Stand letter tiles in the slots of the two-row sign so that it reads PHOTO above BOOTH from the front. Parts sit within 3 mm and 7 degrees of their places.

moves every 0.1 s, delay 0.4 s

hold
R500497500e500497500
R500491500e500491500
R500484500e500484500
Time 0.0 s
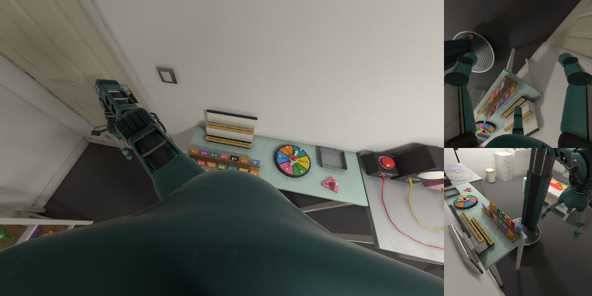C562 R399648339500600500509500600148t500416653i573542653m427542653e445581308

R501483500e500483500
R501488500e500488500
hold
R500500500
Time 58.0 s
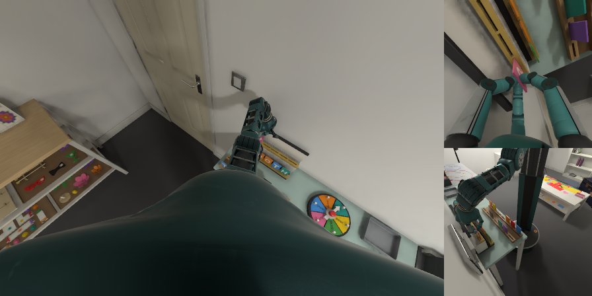C562 R558685369500600502401499515000t500494651i510506652m495503651e521614310

Rt500521486i472484478m527485478
Rt500507496i489494494m510494494
Rt500499500i501500500m499500500
Rt500499500
R500501500t500499500i501500500m499501500
Rt500498499i501500499m499501499
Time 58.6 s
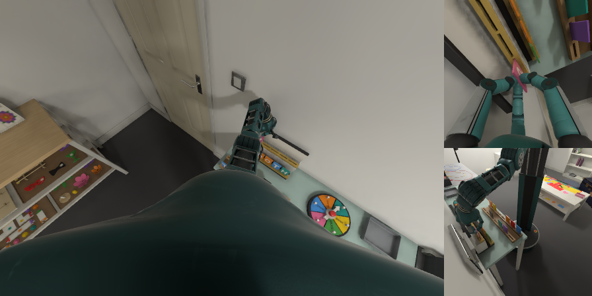C562 R558685370500600502401499515000t500494651i510506652m494503651e521614310

Rt500495500i503502500m496502500
Rt500494500i503502499m495503500
Rt500495501i503502500m495503501
Rt500497501i501500500
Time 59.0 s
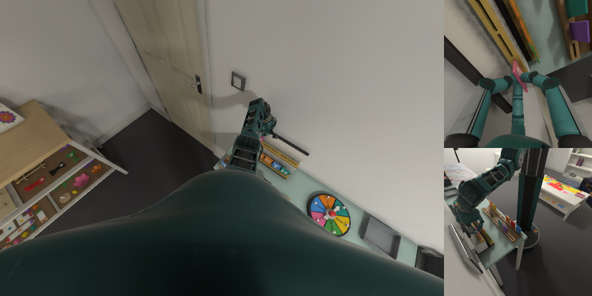C562 R558685369500600502401499515005t500491652i513507653m492505652e521614310

R500499500i499499501
R500494500
R500488500t500496500i501501500m496502500
R500480500t500495500
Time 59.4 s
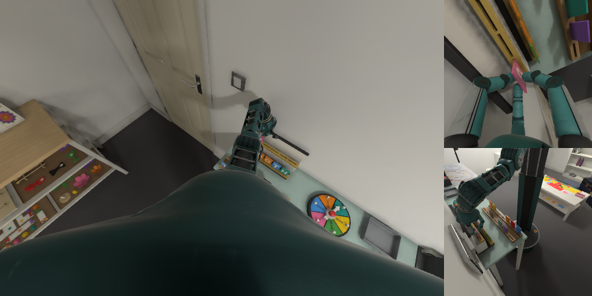C562 R558685369500600502401499515015t500485652i516509652m487507652e521614310

R499476496t500496500
R494483484500500499500
R488495470501500499500
R483509460501500499500
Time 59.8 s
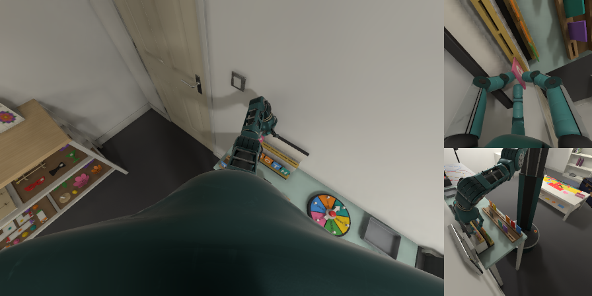C562 R558682369500600502401499515018t500483652i515509653m485508652e521615309

R481519455
R481526454500500499500
R482529456500501499500i501500500
R482530458500501499500
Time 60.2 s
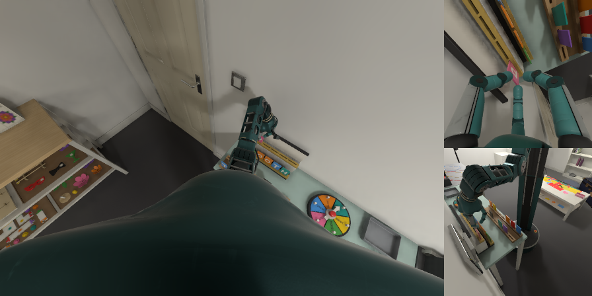C562 R554677359501600504401501515022t500480652i516510652m483510652e516627297

R483528461500500499500
R486523467500500499500
R489519474
R493513482
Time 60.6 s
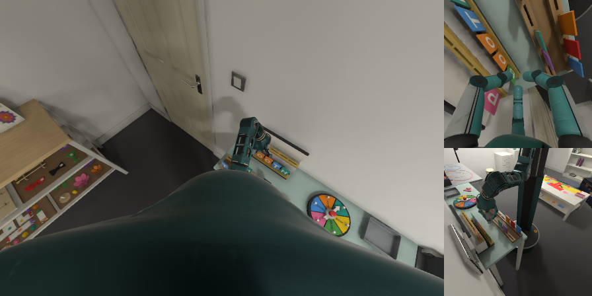C562 R547687343502600504401502516023t500480652i517510652m483510652e511637283

R496508489500500500500
R498506495
R499505499
R500503500
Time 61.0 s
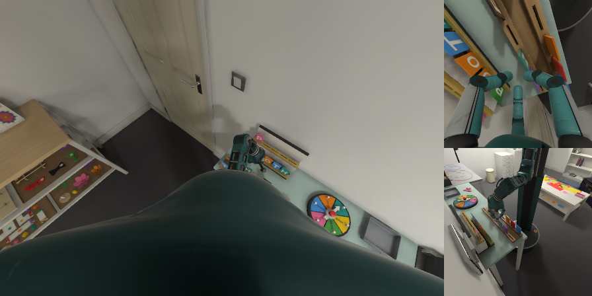C562 R541696330504600504401503516023t500480652i517510652m483510652e506642267

R500502501
hold
hold
hold
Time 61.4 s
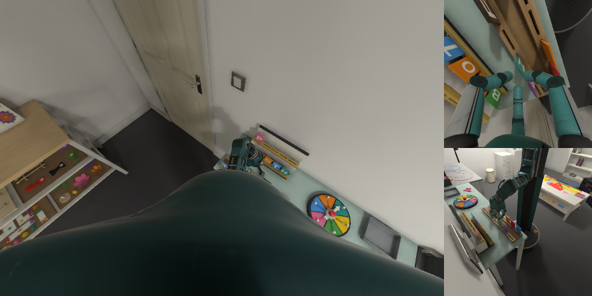C562 R541699328504600505401503516023t500480652i517510652m483510652e505643264

R500503500
R500508499
R500515499
R500519500
R500516500
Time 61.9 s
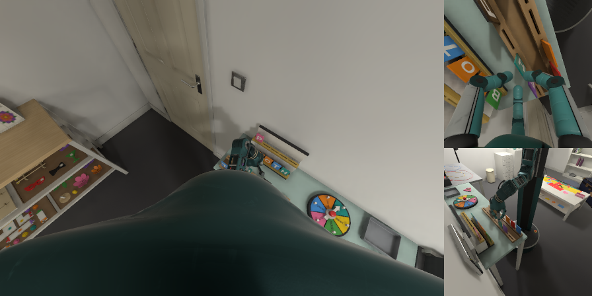C562 R541699328504600504401503516023t500480652i517510652m483510652e505643264

R500510500
R500505500
hold
hold
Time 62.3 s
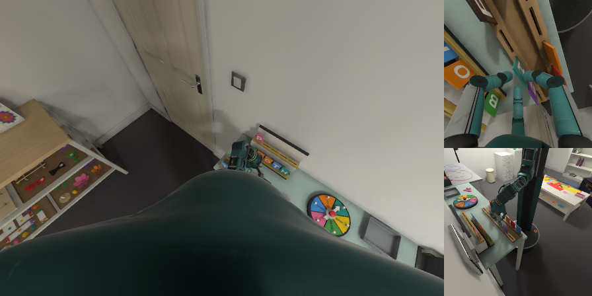C562 R541706328504600504401503516023t500480652i517510652m483510652e505643264

Rt500503500i498499500m501499500
Rt500505500i496498500m503498500
Rt500505500
Rt500505500i496497500m503498500
Rt500505500i496497500m504498500
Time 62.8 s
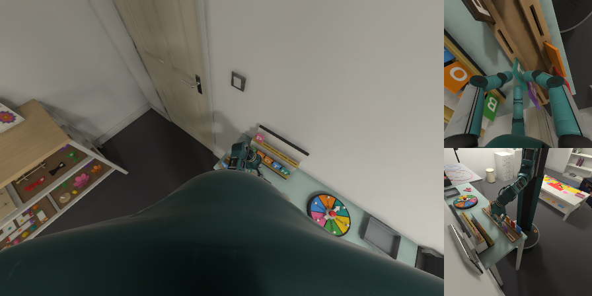C562 R541707328504600504401503516022t500481652i517510652m483510652e505643264

Rt500505500i496497500
Rt500505500i495497500m504498500
Rt500500499i499500500m504498501
R500499500t500499499i500500499m504498500
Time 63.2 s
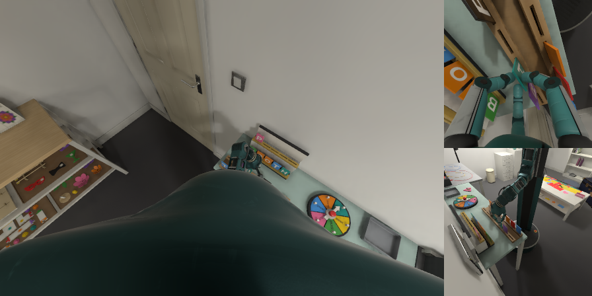C562 R541707328504600504401503516013t500486652i513507653m486508652e505643264

R500495500m505497500
R501488501m506497499
R502477503t500506498i490494495m508495495
R505469506t500517491i476486484m521488483
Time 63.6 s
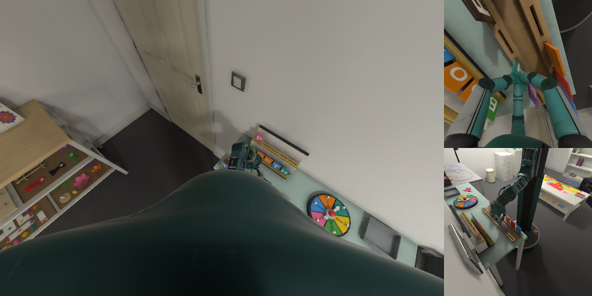C562 R541707328504600504401503516007t500489652i512507653m490506653e505643264

R513465514t500526482i465480470m531482469
R520466522499500501500t500526481i463479467m533481467
R526467529498500501500
R528469532498500501500m532482468
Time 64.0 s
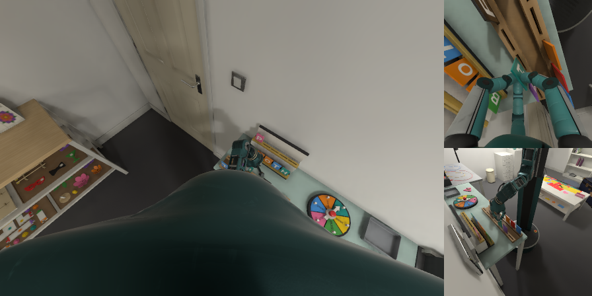C562 R542698329504600505401503516001t500492651i511506652m495503652e505643265

R530470534498501501500
R530472534
R528477533499500501500
R526484530
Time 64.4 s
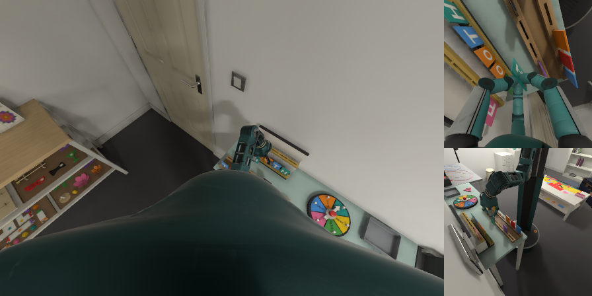C562 R551685340502600503401502516000t500493650i510506652m495503651e512638279

R522491526
R517496521500500500500
R512499514
R507500508
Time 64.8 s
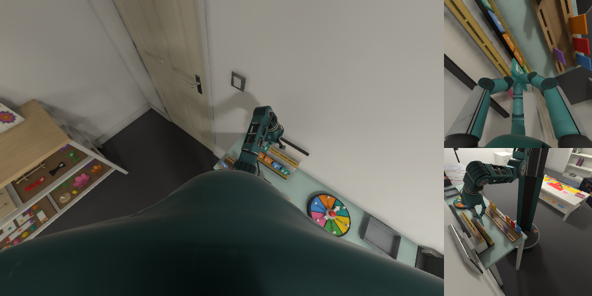C562 R563675353501600501401501517000t500493650i510506652m495503651e521627295

R503502504
R500503501
R500504500
hold
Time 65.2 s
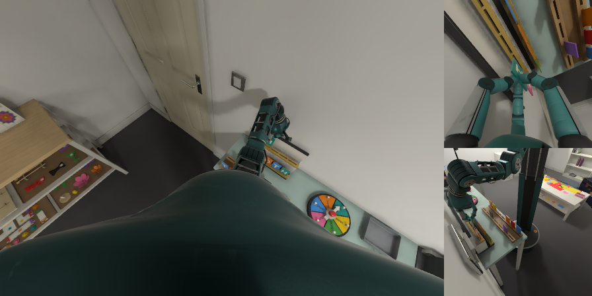C562 R569674360500600500401500517000t500493650i510506652m495503651e525620302

R500501500
hold
hold
R499506500499503499500
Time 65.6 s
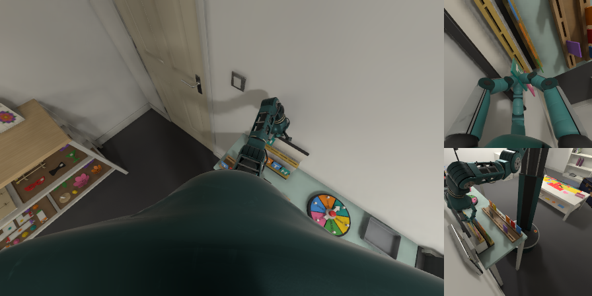C562 R569676360501600501401500517000t500493650i510506652m495503651e525620302

R498513501498505499500
R498513501499504499500
R500510501
R500507500
R500505499
